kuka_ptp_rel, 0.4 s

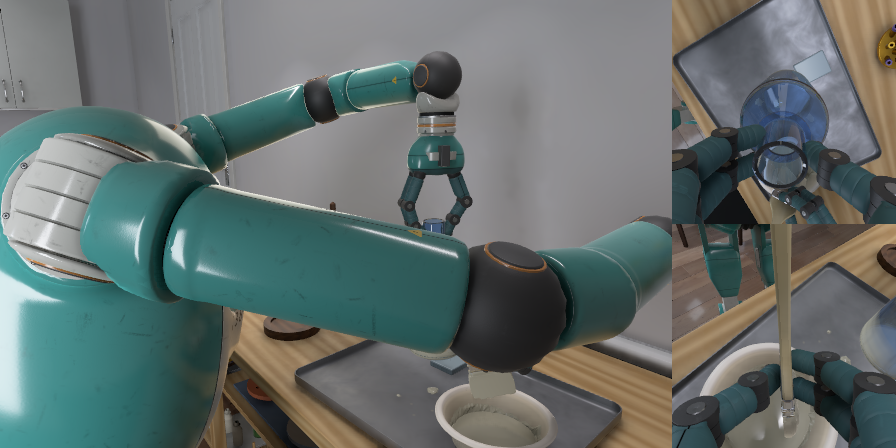R joints 81 41 -56 58 117 -108 -37, 474 -132 140, -60 40 -69, 35 91 22, 1, tips 0 -8 145, 12 10 146, -12 10 146. L joints 117 46 -79 91 -72 91 67, 471 43 280, 0 0 -100, 100 -7 0, 26, tips 0 21 146, 12 -21 146, -12 -22 146. Torso joints 459. Base. Camera 160 -648 447, 21 96 -21, 98 -22 -3

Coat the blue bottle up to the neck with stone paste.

R: PTP_REL {A1 -2.64, A2 -4.33, A3 -1.29, A4 -8.98, A5 -3.11, A6 -0.21, A7 -7.73}
R: GRIP(0.0)
L: PTP_REL {A1 -0.76, A2 -0.32, A3 1.31, A4 -0.23, A5 -0.63, A6 0.94, A7 -12.25}
L: GRIP(11.2)
